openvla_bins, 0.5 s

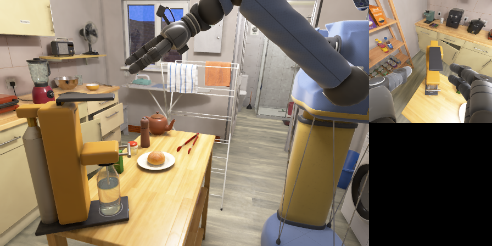R -137 -160 615, -81 59 0, -24 -32 92, 90, tips 0 -57 177, 15 55 178, -15 56 178. Camera 572, 3 -94 -34

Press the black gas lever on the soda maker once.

done
